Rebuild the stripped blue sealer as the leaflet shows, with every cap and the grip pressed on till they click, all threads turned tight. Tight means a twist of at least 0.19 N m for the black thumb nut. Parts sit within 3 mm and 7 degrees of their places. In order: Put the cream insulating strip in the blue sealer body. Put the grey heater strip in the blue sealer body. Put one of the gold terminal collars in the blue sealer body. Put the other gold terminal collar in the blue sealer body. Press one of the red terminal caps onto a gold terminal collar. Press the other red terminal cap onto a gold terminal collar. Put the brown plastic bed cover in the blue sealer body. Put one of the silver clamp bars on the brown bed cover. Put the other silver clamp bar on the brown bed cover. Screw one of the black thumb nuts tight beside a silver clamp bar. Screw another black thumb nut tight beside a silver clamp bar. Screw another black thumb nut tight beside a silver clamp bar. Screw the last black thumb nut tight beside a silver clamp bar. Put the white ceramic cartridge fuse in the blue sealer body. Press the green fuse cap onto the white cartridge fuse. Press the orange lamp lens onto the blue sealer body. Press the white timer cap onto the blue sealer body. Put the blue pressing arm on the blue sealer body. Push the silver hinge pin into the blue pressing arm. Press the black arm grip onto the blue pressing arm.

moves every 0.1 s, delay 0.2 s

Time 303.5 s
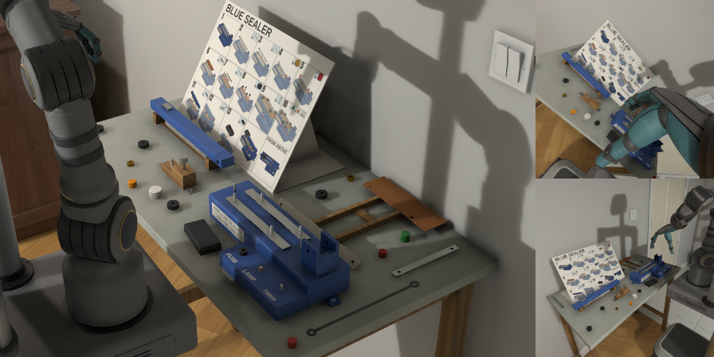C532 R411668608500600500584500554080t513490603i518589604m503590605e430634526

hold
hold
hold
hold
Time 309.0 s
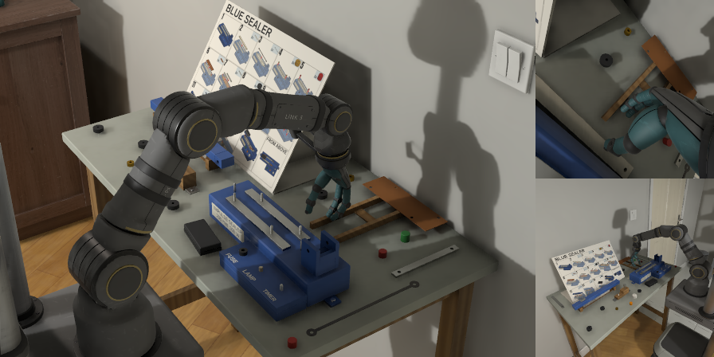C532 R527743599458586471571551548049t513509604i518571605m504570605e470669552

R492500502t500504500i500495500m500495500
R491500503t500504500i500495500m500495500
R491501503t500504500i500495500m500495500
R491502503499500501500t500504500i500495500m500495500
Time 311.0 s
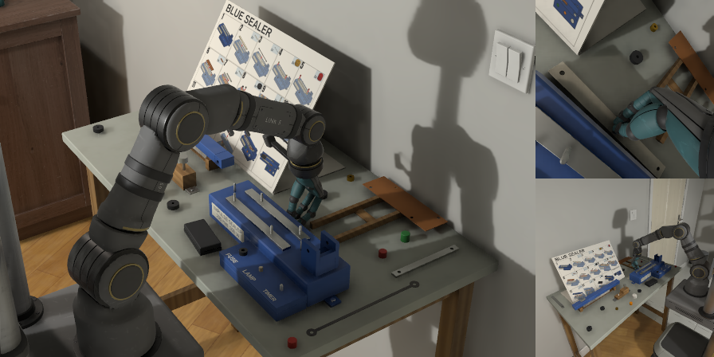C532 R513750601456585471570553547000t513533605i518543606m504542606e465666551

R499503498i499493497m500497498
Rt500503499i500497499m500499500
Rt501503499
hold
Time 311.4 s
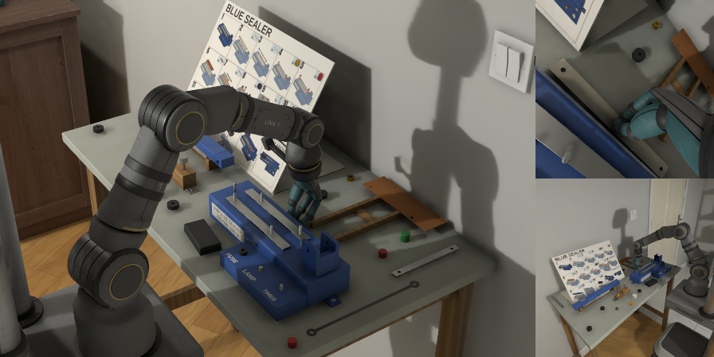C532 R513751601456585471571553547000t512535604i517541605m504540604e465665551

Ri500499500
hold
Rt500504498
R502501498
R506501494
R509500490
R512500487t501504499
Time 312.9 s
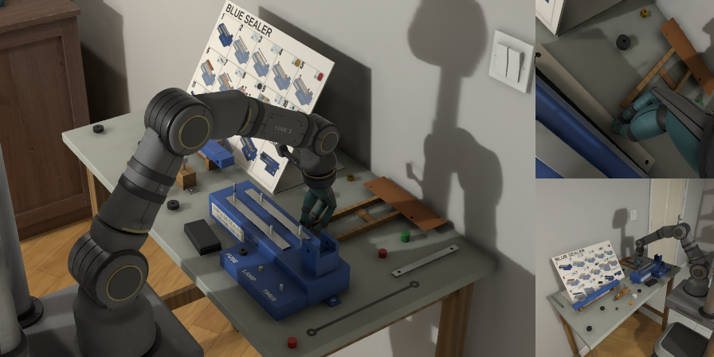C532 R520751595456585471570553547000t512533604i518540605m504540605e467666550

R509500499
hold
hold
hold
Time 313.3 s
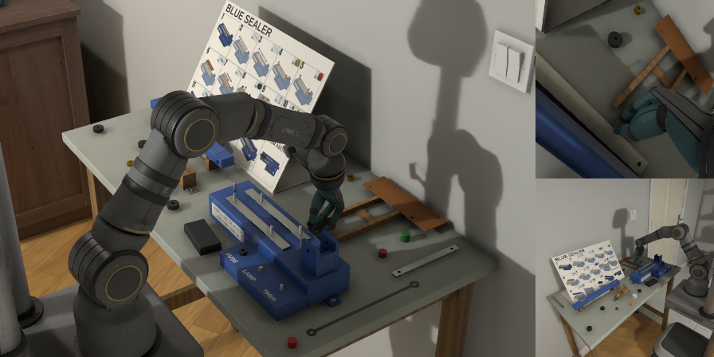C532 R524751594456585471570553547000t512533604i518541605m504540605e469668550

hold
R502495495503500501500
R503492489507500503500
R506490481512500505500
R508491476515500507500
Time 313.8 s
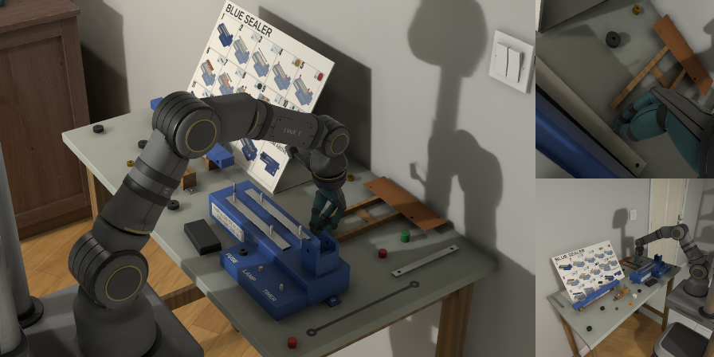C532 R524751594455585471570553547000t512533604i518541605m504540605e470668550

R511494471517501508500
R513497468519501509500
R515499467520501509500
R515500467520501509500
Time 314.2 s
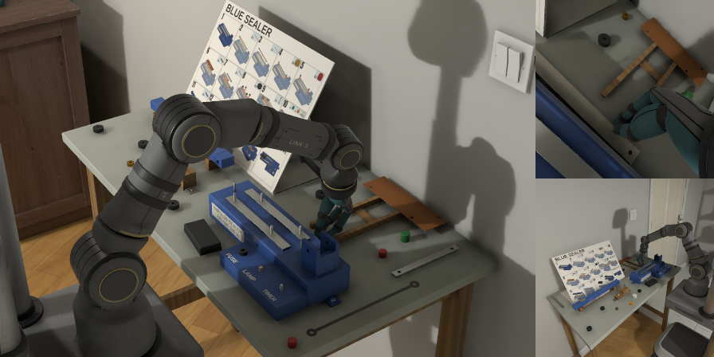C532 R527748587449585485567550555000t512533604i518541605m504540605e471666543

R513501471518501508500
R510502476516501507500
R506505483511501505500
R503507489
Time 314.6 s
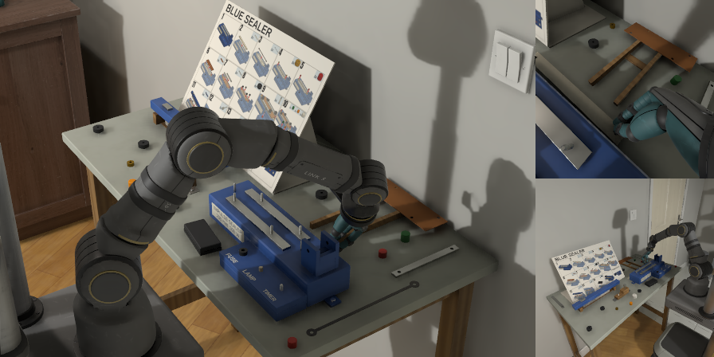C532 R532748576440579506562542566000t512533604i518541605m504540605e478668533

R499509496
R497508501501500501500
R497505504
R497502506
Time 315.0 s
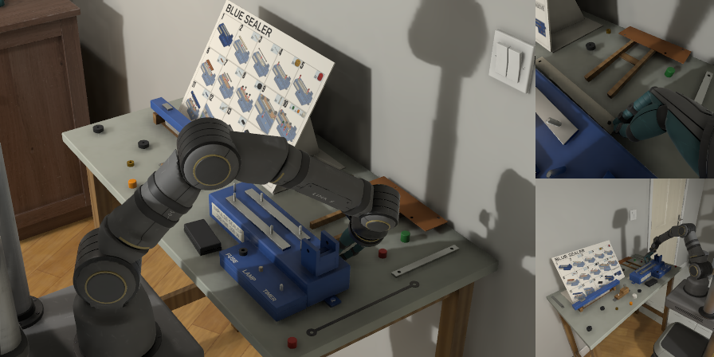C532 R533750573437577513561539569000t512533604i518541605m504540605e479670531

R498501508
R500501510
R502501510m500501500
R502500510
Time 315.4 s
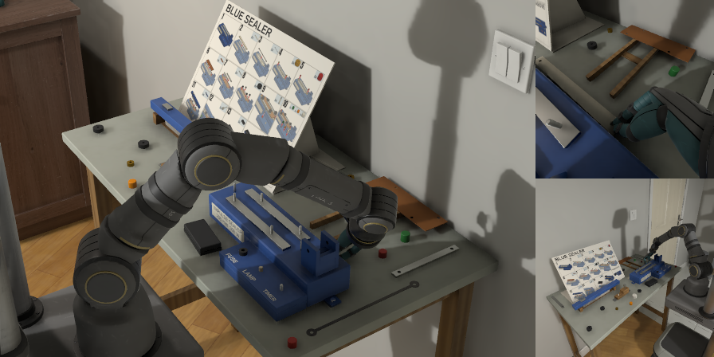C532 R531751574436576513561539569000t512533604i518541605m504539605e480670531

R502500510
R502500510
R503500509
R503500509
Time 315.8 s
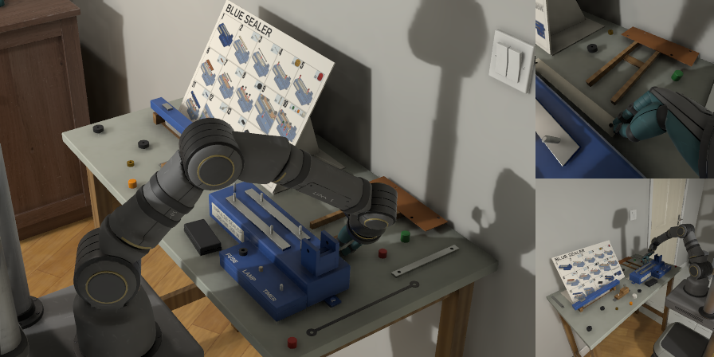C532 R532751578436576513561539569000t512533604i518541605m504539604e480671533

R503500509
R502500509
R501500507
hold
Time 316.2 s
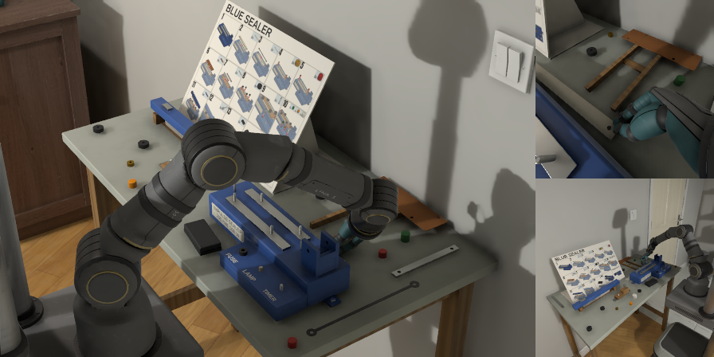C532 R533751581436576513561539569000t512533604i518541605m504540604e481672534

hold
hold
R500492499
R499485499501498499500t500499500i500504501m500506501
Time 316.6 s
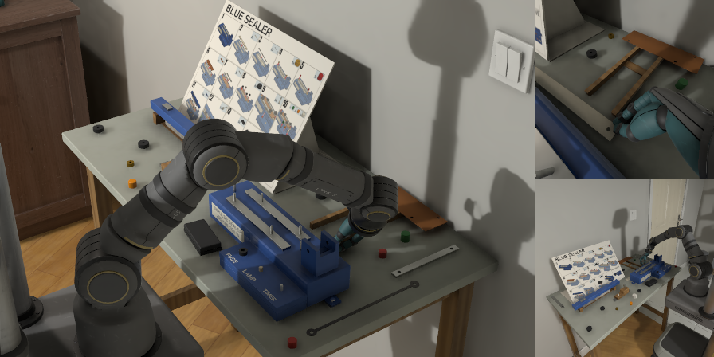C532 R533751583436576513561539569000t512533604i518541605m504540604e482672534

R498484500503495498500t500489500i501515502m500514501
R497489502505492498500t500484500i501520501m500519501
R497493503506490498500t500485500i500521500m500516500
R496495505507489498500
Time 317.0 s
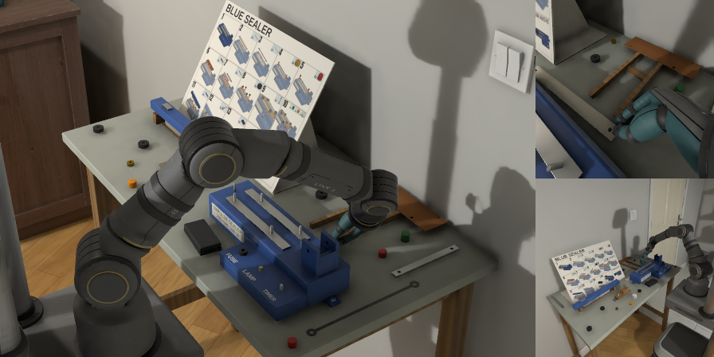C532 R533747582437577512559537572007t512528604i518547607m504549605e480671534

R494495506508487497500t501497500i499504498
R493495507509485496500
R492495508510483496500
R492495508511481496500
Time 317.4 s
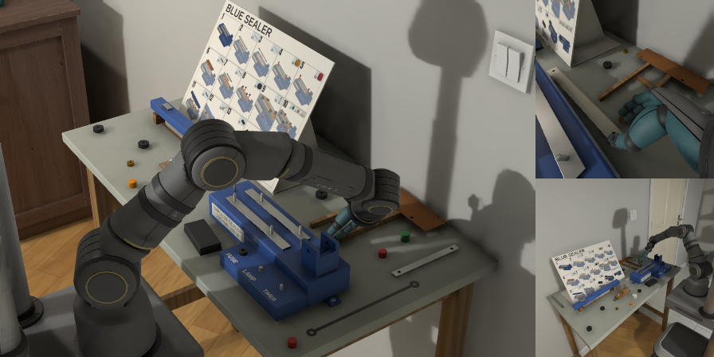C532 R531746584438578510550529582032t512517604i518562606m504561605e481671533

R492496508512481496500
R491497508512481495500
R490498509511481495500
R490499509511481495500
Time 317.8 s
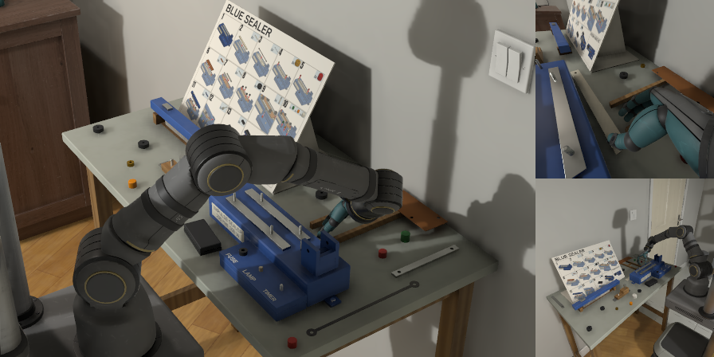C532 R528744587440580507531515594031t513517604i518561605m504562605e483673532

R490500508511481496500
R490501508511481496500
R490502507511481496500
R490502508512481496500
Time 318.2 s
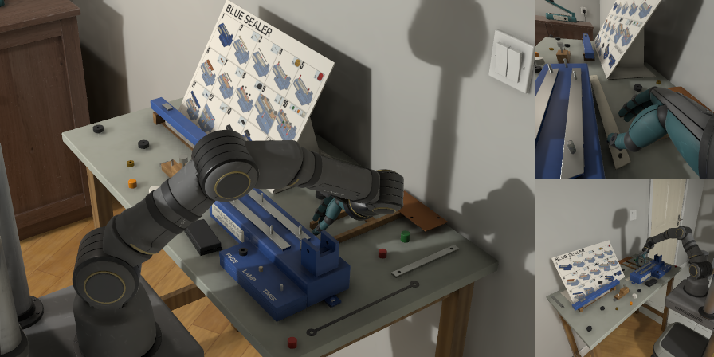C532 R525744590443582504510501600031t513517604i518561605m504562605e485676532

R490503507512481496500
R490503508511482496500
R490503507510483496500
R491503506509485496500
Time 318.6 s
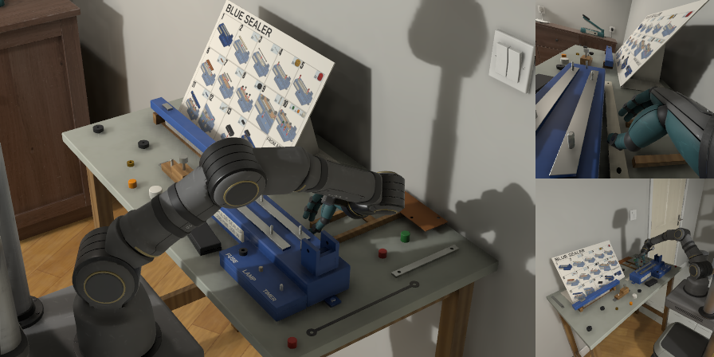C532 R521745592447585503484486598031t513517604i518561605m504562605e489680532

R493503504508487497500
R495503502506490498500
R495506501504493499500
R495509500502497499500
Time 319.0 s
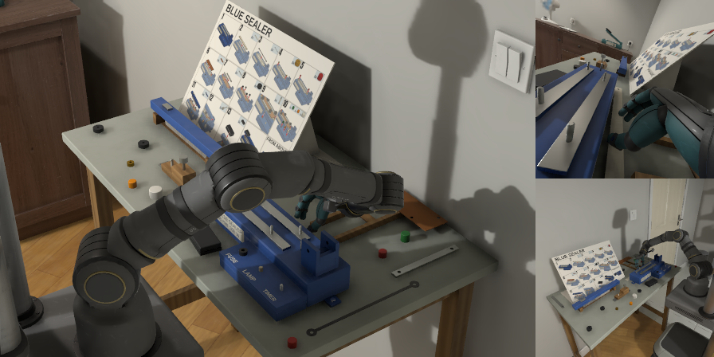C532 R519746594450586503469479593031t513517604i518561605m504562605e490682533

R496510499
R497509499
R500507499
R501506500
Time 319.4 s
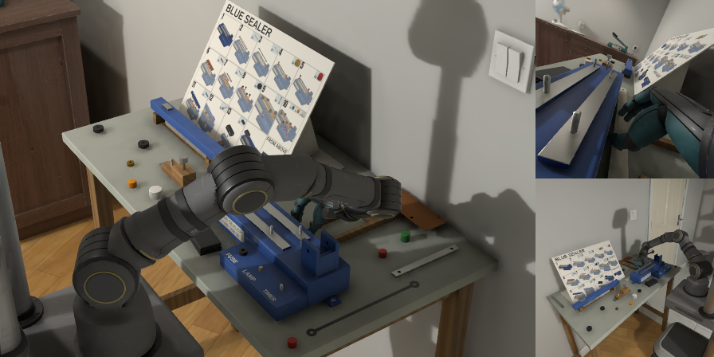C532 R517749594451587504465476591031t513517604i518561605m504562605e491683533

R503504501
R504502502
R504501503
R505501503t497499500
